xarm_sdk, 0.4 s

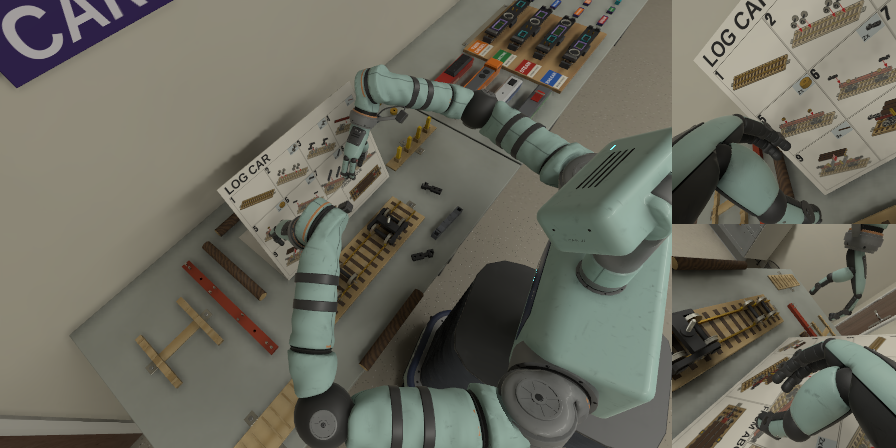R 575 -125 996, 0 1 -100, 6 100 1, 31, tips 13 18 105, 20 61 105, 6 62 105. L 587 130 1013, -6 0 -100, -100 0 6, 59, tips 13 -3 105, 20 -75 105, 5 -74 105. Base. Camera 321 376 1711, 27 -42 -87, -88 -48 -4
right.set_servo_cartesian([575.4, -125.0, 995.6, 179.5, 0.1, 176.4])
right.set_gripper_position(326)
right.move_thumb(12.5, 17.8, 104.6)
right.move_index(20.2, 61.1, 105.3)
right.move_middle(5.7, 61.5, 105.0)
left.set_servo_cartesian([587.4, 129.6, 1013.1, 176.8, -0.1, -89.9])
left.set_gripper_position(618)
left.move_thumb(12.7, -3.4, 104.5)
left.move_index(20.2, -74.7, 105.5)
left.move_middle(5.1, -74.4, 105.2)
base.move(0.0, 0.0, 0.0)

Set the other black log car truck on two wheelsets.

right.set_servo_cartesian([543.8, -213.3, 1004.5, 179.4, 0.1, 157.9])
right.set_gripper_position(332)
right.move_thumb(12.6, 17.1, 104.6)
right.move_index(20.2, 61.3, 105.3)
right.move_middle(5.7, 61.3, 105.0)
left.set_servo_cartesian([623.0, 174.2, 1039.5, 178.1, -1.8, -68.5])
left.set_gripper_position(488)
left.move_thumb(12.7, -10.2, 104.6)
left.move_index(20.2, -68.0, 105.5)
left.move_middle(5.0, -66.7, 105.3)
base.move(-0.1, 0.1, 0.0)
